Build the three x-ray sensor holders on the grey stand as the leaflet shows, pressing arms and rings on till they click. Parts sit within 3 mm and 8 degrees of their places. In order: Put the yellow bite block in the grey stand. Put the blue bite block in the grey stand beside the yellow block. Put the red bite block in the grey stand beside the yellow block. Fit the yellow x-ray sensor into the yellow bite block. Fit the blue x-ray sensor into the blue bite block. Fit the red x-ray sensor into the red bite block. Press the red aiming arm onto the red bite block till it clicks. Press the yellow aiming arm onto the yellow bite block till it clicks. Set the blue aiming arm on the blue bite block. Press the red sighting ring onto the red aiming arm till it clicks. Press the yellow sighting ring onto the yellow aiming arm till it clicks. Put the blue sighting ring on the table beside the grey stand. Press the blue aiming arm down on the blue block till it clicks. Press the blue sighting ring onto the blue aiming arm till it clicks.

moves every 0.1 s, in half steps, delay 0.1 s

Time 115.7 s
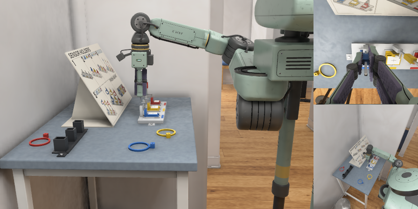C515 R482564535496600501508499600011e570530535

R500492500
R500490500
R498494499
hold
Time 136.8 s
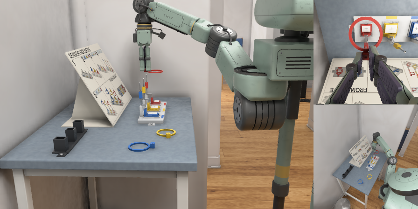C515 R486547581499600500491500400012e554521531

R503508499
R503510499
R502510501500502500500
R500512500
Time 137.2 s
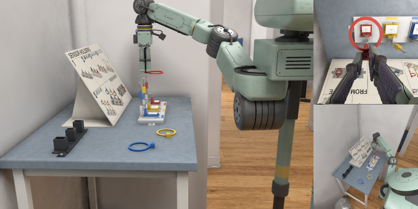C515 R486548580499600501491500400012e555521532

R500512500
R500508500
R502504501
hold
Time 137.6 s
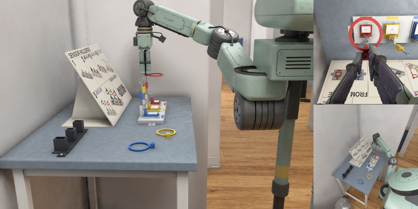C515 R486551580499600501490500400012e556522532

R500500500
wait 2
R500500500
R500502500
R500508500
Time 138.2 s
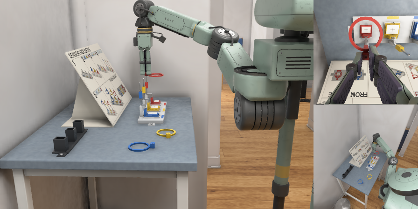C515 R486551581499600501490500400012e556522532

R500516500
R500526500
R500532500
R500528500
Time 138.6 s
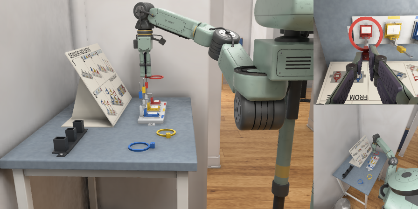C515 R486554580500600501490501400012e557524533

R500520500
R500514500
R500520500
R499524502
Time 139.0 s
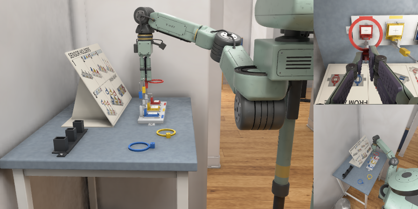C515 R486558580499600501490501401012e559526534

R499530502
R499532502
R499534502
hold
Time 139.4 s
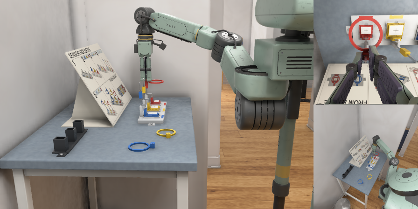C515 R486558580499600502490501401012e559526534

hold
hold
R499524502498500499500
R499516502
R499508502500500500500
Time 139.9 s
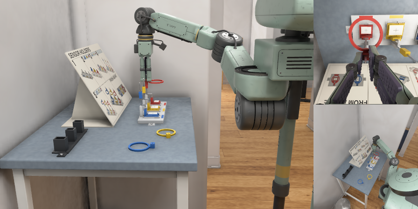C515 R486558580498600501490501400012e560526534

R500500500500500500512
hold
R500498500
hold
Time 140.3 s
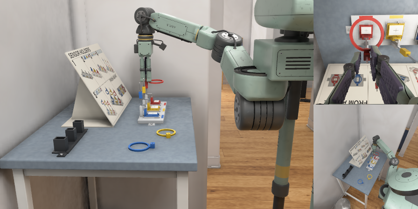C515 R486558580498600501490501400023e560526534

hold
R504494500
R512484500
R529474498
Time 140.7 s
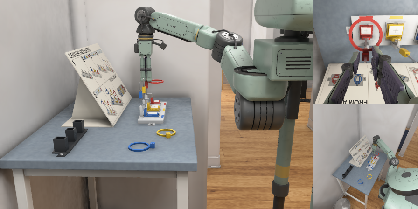C515 R487557580498600501490501400025e560525534

R541470497
R543472498
R532480498
R515490498500500500500
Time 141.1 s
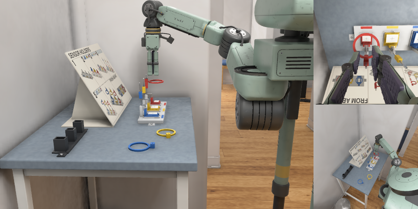C515 R496551580498600502490501400025e567522532

R505498499
hold
hold
R500502496500492500503
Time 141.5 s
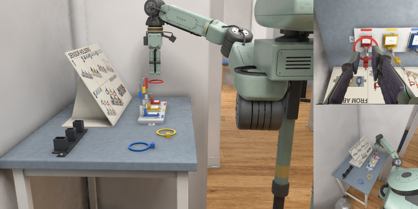C515 R496550579498600502490502401025e568522532

R502504489500480500500
R503508476500462500500
R504510465500446500500
R504512454500430500500e526522506
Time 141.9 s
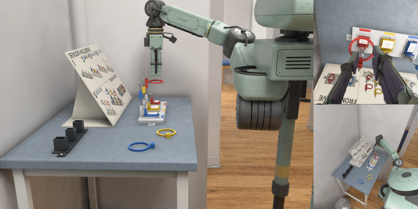C515 R497551576498600502511502401027e570523533

R506516447498418499500
R506518443498410499500e531508499
R507516441498410499500e531498495
R507514441498410499500e527506497
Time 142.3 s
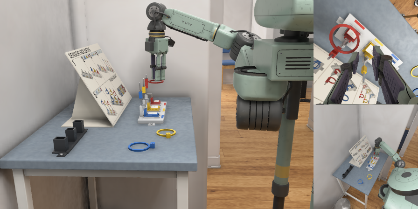C515 R498555564498600500566502425027e577526533

R506518443498412499500e526500495
R506518443498412499500e524500495
R509516442500410500500e520506498
R508516444497410501500e519500495
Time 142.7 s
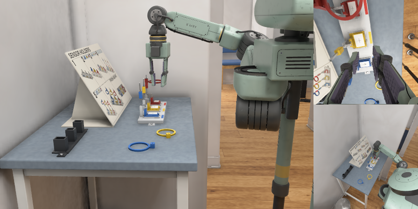C515 R499558552499600499598501482027e582526532

R506516443498410499500e515506498
R506514443500410500500e512508500
R506516443500410500500e514500496
R506518443498410499500e512506500
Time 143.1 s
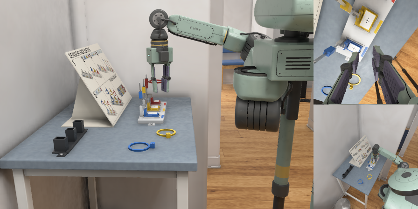C515 R501562540500600499588501547027e586527532

R506518443498410499500e511500497
R506516443498410499500e507504500
R507514441500408500500e504514505
R506516443499410502500e504506500
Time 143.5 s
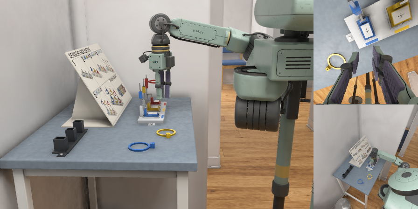C515 R502565527501600500540500591027e588527531

R506518443497410501500e501510503
R506516443498410499500e500500500
R506516443500410500500e496504502
R508516444500410500500e495508504
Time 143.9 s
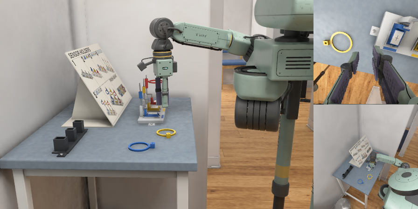C515 R503569515501600500475500597027e589529532

R506516443497410501500e495506504
R506516443497410501500e487512506
R507516441498408499500e488502505
R506518443498412499500e486508508
